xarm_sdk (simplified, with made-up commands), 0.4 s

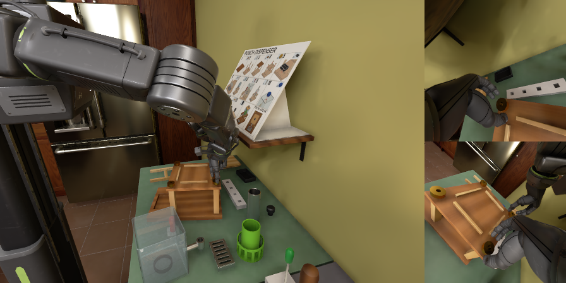R 483 -50 170, -1 -9 -100, 11 99 -9, 38, tips 12 14 104, 20 64 105, 5 65 105, -8 34 55, -18 33 50. L 526 103 170, -8 -4 -100, -88 -47 9, 38, tips 13 -14 104, 20 -65 105, 5 -65 105, -8 -34 55, -18 -33 50. Base. Camera 297 -662 549, 26 90 -36, 96 -29 -2
right.set_servo_cartesian([482.8, -49.7, 170.4, -174.9, 0.1, 173.6])
right.set_gripper_position(397)
right.move_thumb(12.0, 14.2, 104.4)
right.move_index(19.6, 64.1, 105.4)
right.move_middle(4.9, 64.8, 105.0)
right.move_ring(-8.2, 33.5, 55.1)
right.move_little(-17.7, 32.7, 50.0)
left.set_servo_cartesian([525.6, 103.0, 170.3, 175.1, 0.0, -61.7])
left.set_gripper_position(398)
left.move_thumb(12.7, -14.4, 104.4)
left.move_index(19.7, -64.6, 105.4)
left.move_middle(5.4, -64.8, 105.0)
left.move_ring(-8.0, -33.7, 55.1)
left.move_little(-17.9, -33.1, 50.0)
base.move(0.0, 0.0, 0.0)

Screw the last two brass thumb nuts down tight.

right.set_servo_cartesian([483.5, -49.8, 154.9, -174.9, 0.1, 173.6])
right.set_gripper_position(193)
right.move_thumb(12.6, 25.5, 104.4)
right.move_index(19.6, 53.3, 105.4)
right.move_middle(4.9, 53.6, 105.0)
right.move_little(-17.6, 32.7, 50.1)
left.set_servo_cartesian([526.0, 103.0, 155.4, 175.0, 0.1, -61.8])
left.set_gripper_position(195)
left.move_thumb(12.7, -25.6, 104.4)
left.move_index(19.7, -53.3, 105.4)
left.move_middle(5.4, -53.5, 105.0)
left.move_ring(-8.1, -34.2, 54.8)
left.move_little(-17.7, -33.1, 50.2)
base.move(-0.1, 0.1, 0.0)
